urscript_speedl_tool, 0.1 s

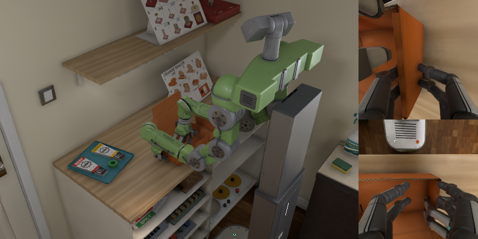R 14 1261 1513, -7 99 -8, -63 -11 -77, 57, tips 18 -24 147, 18 49 147, -18 49 146, -18 -24 146. L -77 1327 1521, 30 89 34, -62 45 -65, 3, tips 18 5 140, 18 -14 144, -18 -14 144, -18 7 140. Base. Camera 1357, 0 58 81, 100 0 0

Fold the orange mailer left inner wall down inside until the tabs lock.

speedl(in_tool([0.000, 0.000, 0.000, 0.00, 0.00, 0.00]), a=5) # right
rq_move(139) # right
set_thumb([0.000, 0.000, 0.000]) # right
set_index([0.000, 0.000, 0.000]) # right
set_middle([0.000, 0.000, 0.000]) # right
set_ring([0.000, 0.000, 0.000]) # right
speedl(in_tool([0.000, 0.000, 0.000, 0.00, 0.00, 0.00]), a=5) # left
rq_move(255) # left
set_thumb([0.000, 0.000, 0.000]) # left
set_index([0.000, 0.000, 0.000]) # left
set_middle([0.000, 0.000, 0.000]) # left
set_ring([0.000, 0.000, 0.000]) # left
set_base([0.000, 0.000, 0.00])
